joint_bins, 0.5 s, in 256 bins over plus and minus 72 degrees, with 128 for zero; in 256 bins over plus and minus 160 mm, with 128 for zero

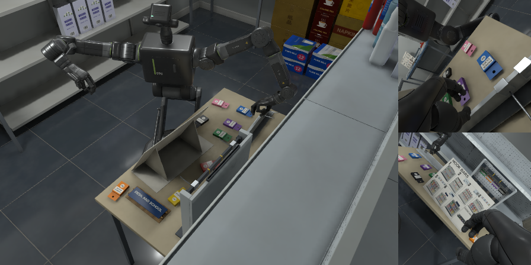R joints 139 72 -107 94 136 -85 -45, 408 -315 346, 2 8 -100, 27 96 8, 30, tips 15 37 124, 21 83 125, 0 83 126, -9 33 67, -19 34 61. L joints -5 127 -55 90 -4 77 -2, 206 549 98, 25 -13 -96, 44 90 -1, 26, tips 18 -51 120, 21 -95 125, 4 -89 125, -10 -33 67, -20 -34 60. Torso joints 231. Base. Camera 1530 379 1279, -69 -9 -71, -13 99 0

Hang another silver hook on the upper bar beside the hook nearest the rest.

128 128 128 128 128 128 128 81 128 128 128 128 128 128 128 128 128 128 128 128 128 128 128 101 113 149 98 106 164 124 68 128 128 128 128 128 128 128 128 128 128 128 128 128 128 128 128 128 128 128
